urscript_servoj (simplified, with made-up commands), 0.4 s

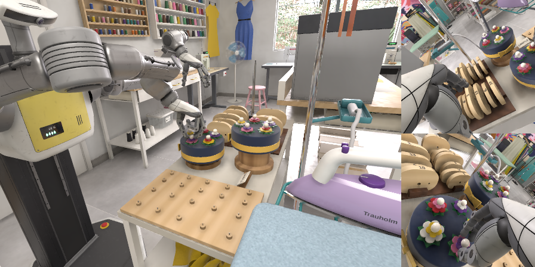R joints 105 16 -82 92 -113 70 -100, 504 214 135, 0 0 -100, 91 42 0, 19, tips 16 33 134, 26 69 135, 7 69 135, -11 46 64. L joints -10 78 50 114 -94 96 -168, 402 502 270, 0 0 -100, -100 0 0, 104, tips 9 10 133, 25 -112 135, 6 -113 135, -11 -113 131. Torso joints 581. Base. Camera 831 -468 452, -36 85 -38, 93 37 -5
right: servoj([1.8296, 0.2820, -1.4328, 1.6070, -1.9785, 1.2217, -1.7389])
right: rq_move(208)
right: set_thumb([0.016, 0.033, 0.134])
right: set_index([0.026, 0.069, 0.135])
right: set_middle([0.007, 0.069, 0.135])
right: set_ring([-0.011, 0.046, 0.064])
left: servoj([-0.1694, 1.3648, 0.8731, 1.9833, -1.6480, 1.6689, -2.9237])
left: rq_move(0)
left: set_thumb([0.009, 0.010, 0.133])
left: set_index([0.025, -0.112, 0.135])
left: set_middle([0.006, -0.113, 0.135])
left: set_ring([-0.011, -0.113, 0.131])
set_torso([0.581])
set_base([0.000, 0.000, 0.0000])

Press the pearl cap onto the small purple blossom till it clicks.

right: servoj([1.8513, 0.3283, -1.4144, 1.6674, -1.9530, 1.2438, -1.7281])
right: rq_move(207)
right: set_thumb([0.015, 0.033, 0.134])
right: set_index([0.025, 0.069, 0.135])
right: set_middle([0.007, 0.069, 0.136])
right: set_ring([-0.011, 0.043, 0.071])
set_base([0.000, 0.000, -0.0001])
